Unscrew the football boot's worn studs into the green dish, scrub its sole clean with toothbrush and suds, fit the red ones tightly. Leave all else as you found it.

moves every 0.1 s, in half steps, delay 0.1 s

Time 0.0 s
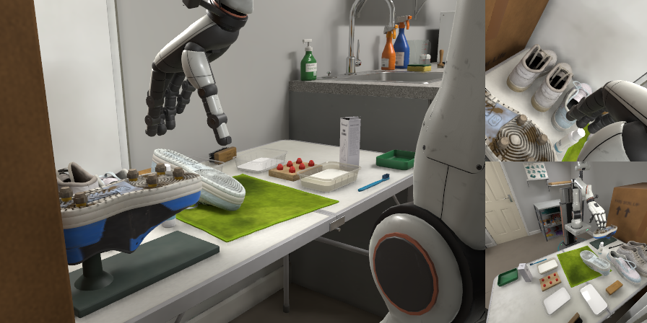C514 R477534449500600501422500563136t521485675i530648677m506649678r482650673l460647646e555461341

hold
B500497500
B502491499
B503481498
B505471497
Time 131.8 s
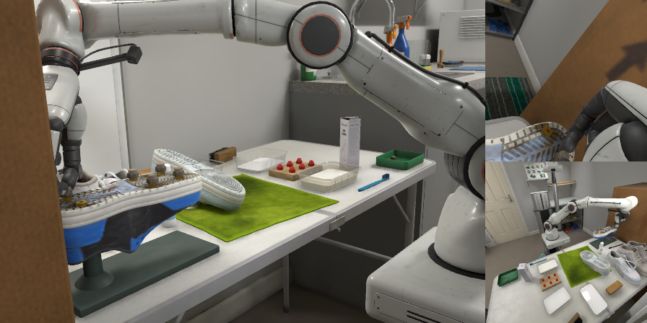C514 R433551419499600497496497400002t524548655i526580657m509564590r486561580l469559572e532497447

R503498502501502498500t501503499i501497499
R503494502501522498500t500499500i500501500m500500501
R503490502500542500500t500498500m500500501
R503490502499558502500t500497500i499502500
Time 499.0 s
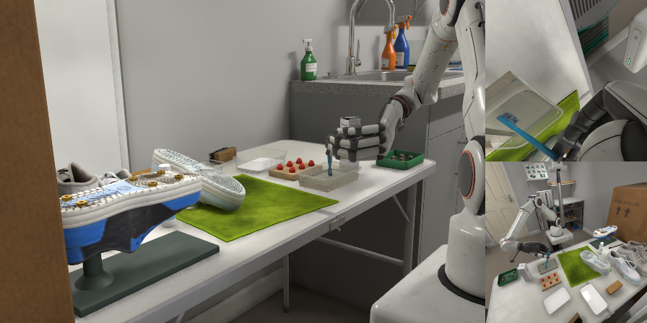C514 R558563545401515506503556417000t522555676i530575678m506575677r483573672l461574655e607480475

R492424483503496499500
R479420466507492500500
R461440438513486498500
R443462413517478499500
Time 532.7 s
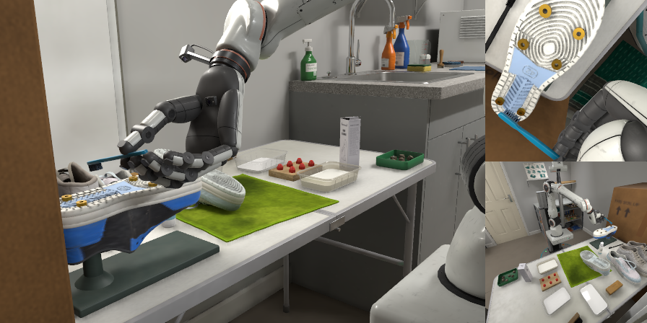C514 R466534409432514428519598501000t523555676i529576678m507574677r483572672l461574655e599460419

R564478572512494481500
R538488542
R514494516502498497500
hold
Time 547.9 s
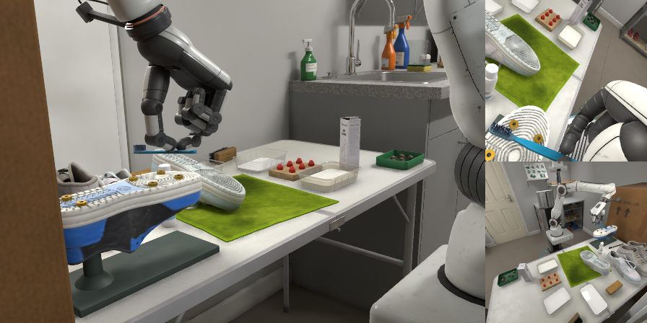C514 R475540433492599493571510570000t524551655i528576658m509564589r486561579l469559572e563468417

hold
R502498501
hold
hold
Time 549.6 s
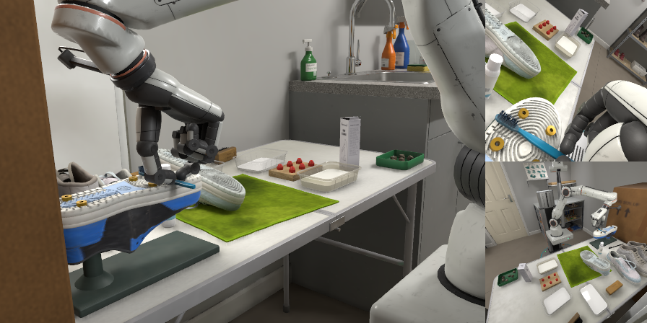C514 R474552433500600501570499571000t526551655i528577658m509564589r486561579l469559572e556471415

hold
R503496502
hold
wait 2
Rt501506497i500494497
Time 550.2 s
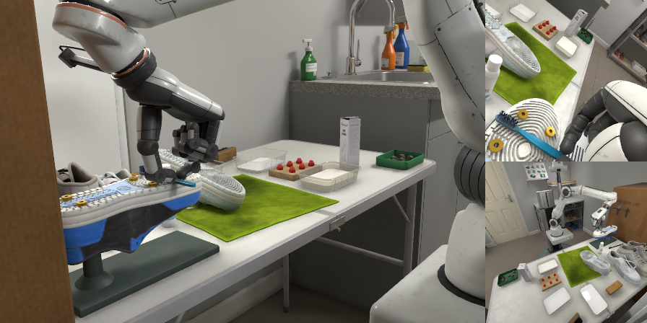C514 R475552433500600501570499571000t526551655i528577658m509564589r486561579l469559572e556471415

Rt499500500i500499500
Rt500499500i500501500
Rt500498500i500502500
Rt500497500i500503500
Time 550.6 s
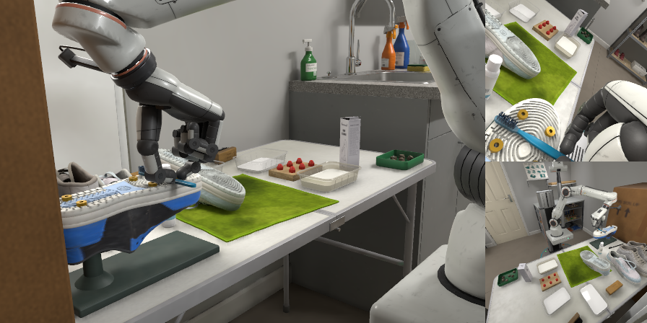C514 R475552433500600501570499571000t526550655i528577658m509564589r486561579l469559572e556471415

Rt500494499i499509499m500498507r500497504l500499502
Rt499492499i498511499m500497510r500497509l501497508
Rt499495499m500498511r500497509l500498505
Rt499499500i498504500m500500508r500499503
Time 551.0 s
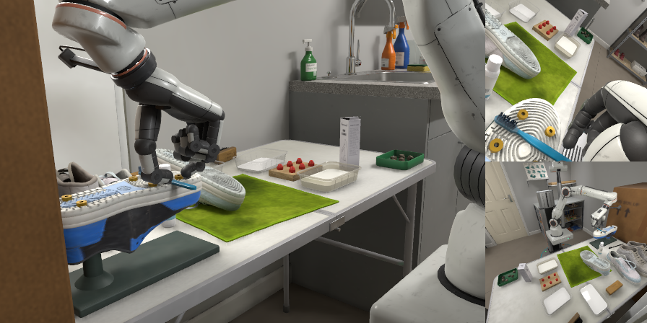C514 R475552433500600501570499571011t525542654i526589657m509561599r486557588l469556579e556471415

Rm500501506r500500503l501498504
Rr500500503
Rt500501500l501499504
Rr500500503
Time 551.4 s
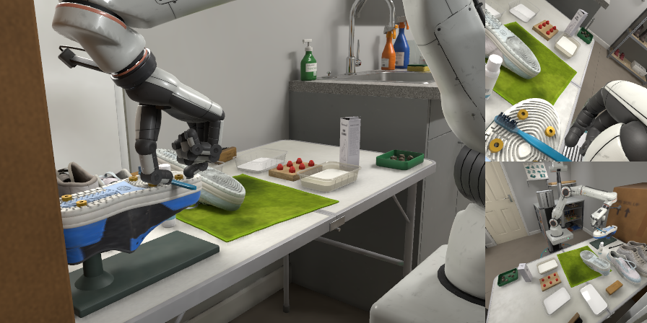C514 R475552433500600501570499571011t525543655i525590657m509562605r486557591l470555582e556471415

Rr500500503l500501502
hold
hold
R502484501500494500500
R499458502500484500500
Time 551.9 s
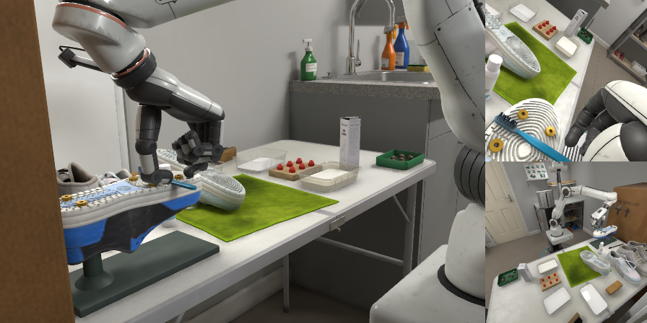C514 R475552433500600501570499571011t525544654i525590657m509562605r486557594l470555584e556471415

R496452502499458502500
R493470507500424500500
R492486509500402500500
R489494510499400502500
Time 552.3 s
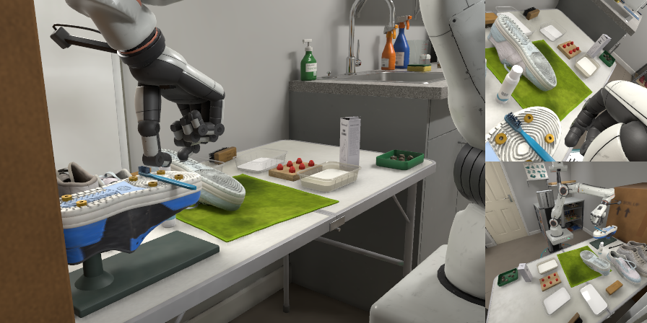C514 R473544435501600500535499594011t525544654i525590657m509562605r486557594l470556584e570465415

R489494510501400503500
R489496510501400503500
R490496508499402502500
R490496508498406503500
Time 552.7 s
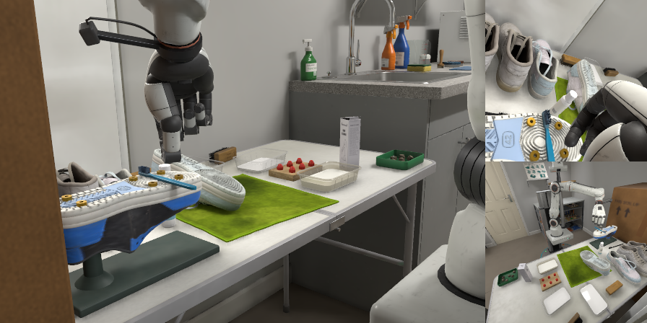C514 R470544436502600501470500595011t525544654i525590657m509562605r486557594l470556584e585461418

R493494507497414505500
R493494507500426504500
R495496509500438504500
R496498507498446503500
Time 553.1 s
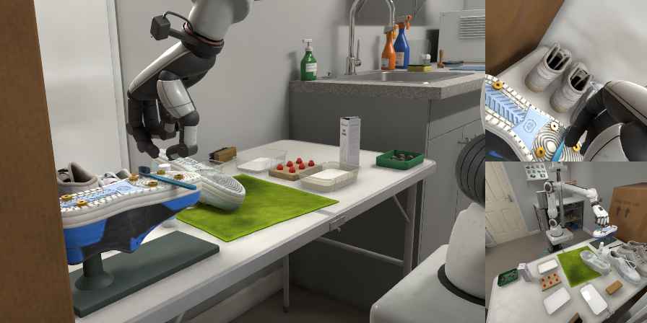C514 R468543438502600502415501553011t525544654i525590657m509562605r486557594l470556584e600460419

R496498507498452503500
R496496507498456503500
R496496507498458503500
R495496504496460502500
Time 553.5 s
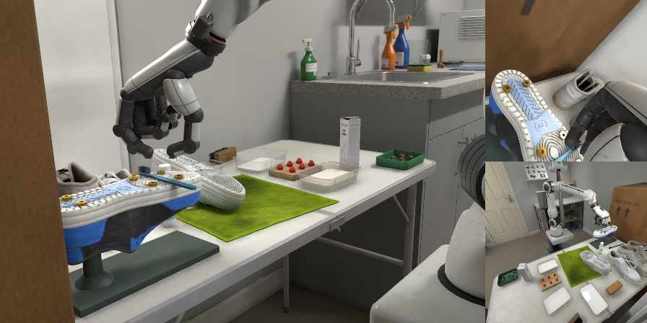C514 R467543439501600502402500519011t525544654i525590657m509562605r486557594l470556584e600460419

R495498504497460501500
R496500507497458501500
R496498507497454501500
R496498507497450501500
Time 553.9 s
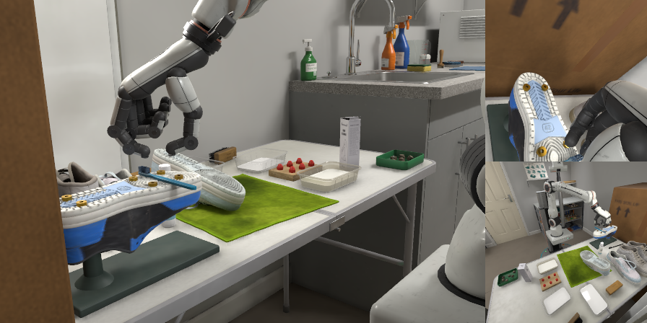C514 R466543440500600502400501491011t525544654i525590657m509562605r486557594l470556584e596460420

R494498506497444501500
R493498507497440501500
R493498507498436499500
R493498507498438499500
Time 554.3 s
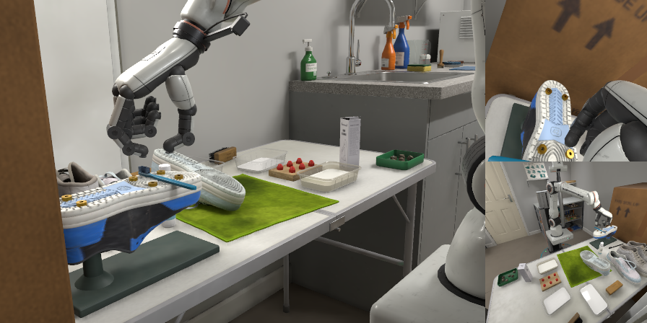C514 R464542441500600502413501451011t525544654i525590657m509562605r486557594l470556584e586461424

R494498506497450498500
R497500505497474498500
hold
R503498499
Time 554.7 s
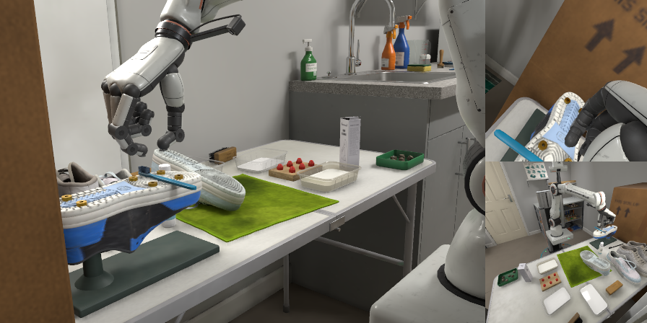C514 R463542442500600501435501424011t525544654i525590657m509562605r486557594l470556584e575464430

hold
hold
R505518503500516500500
R506536506500530500500
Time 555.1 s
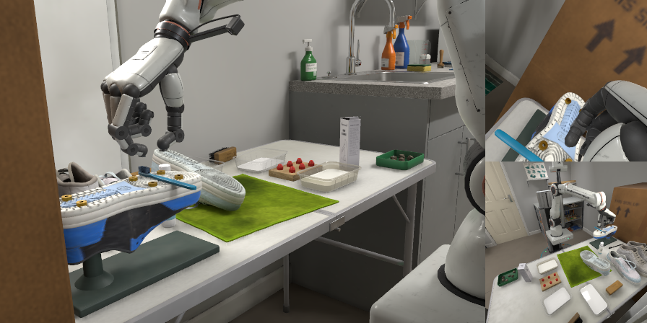C514 R462543442500600501434501425011t525544654i525590657m509562605r486557594l470556584e575464430

R506540506500528500500
R505534503502518501500
R503528502502508501500
R503520499
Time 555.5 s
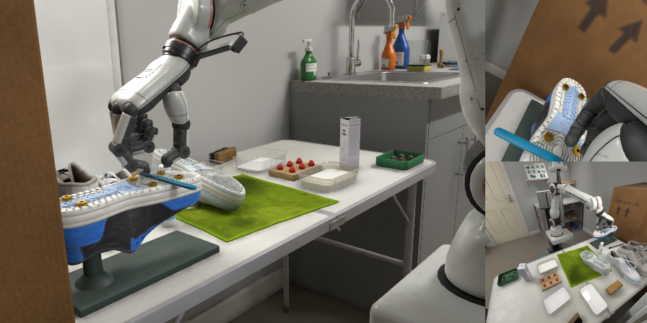C514 R463551443501600501422501437011t525544654i525590657m509562605r486557594l470556584e578463428

R502512501
hold
hold
hold
Rt500505500i501494500
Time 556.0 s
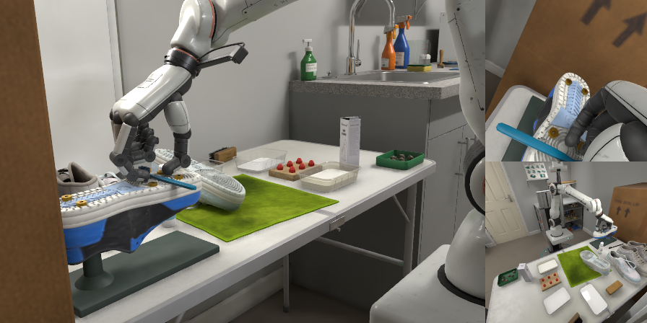C514 R463554443500600501422501438011t525544654i525590657m509562605r486557594l470556584e578463428

hold
Ri501494500
Rt500502500i501494500
R503498499t500502500i501495500
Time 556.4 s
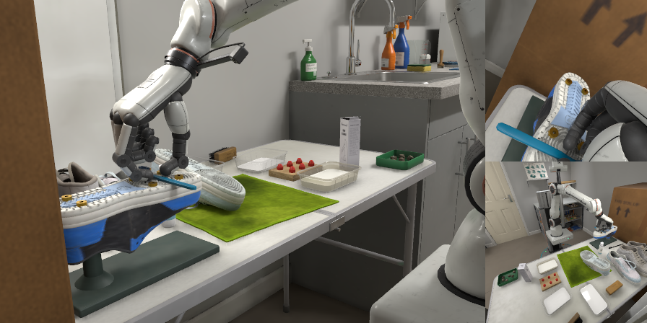C514 R463554443500600501422501438003t525548655i526584657m509562605r486557594l470556584e578463428

Rt500503500i500494500
Rt500504500i500494500
Rt500504500i500495500
Rt500501499i500498498
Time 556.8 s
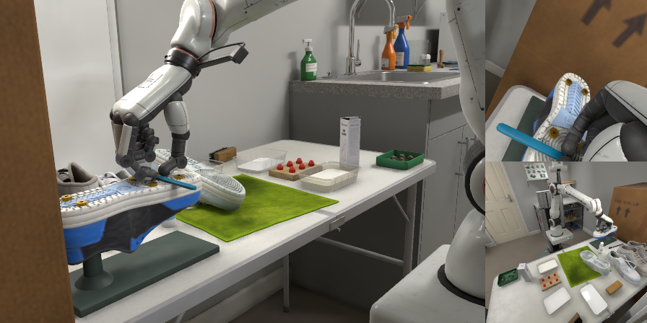C514 R463553443500600501422501438000t525551655i526577658m509562605r486557594l470556584e578463428

Rt500503498i501496497m500500498r500501497l501500498
Rm500500496r500500496l501501497
Rt501505498i501495498m500500496r500500496l501501496
Rt501506498i501494498m500500496r500500496l500501497
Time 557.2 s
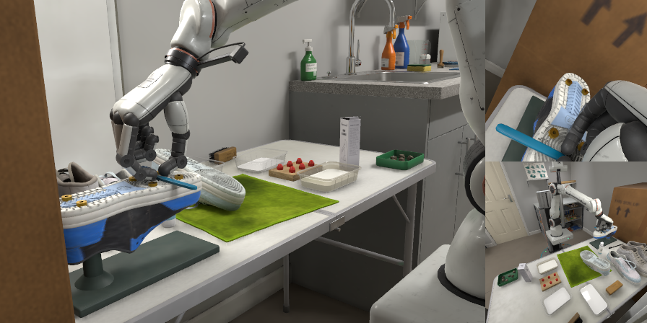C514 R463554443500600501422501438000t525551655i526577657m509562601r486557590l470556581e578463428

Ri501494497m500500496r500501496l500501497
Rt501507497i501493497m500500496l500501497
Rt501508496i501493496m500500496r499501497
R502498501
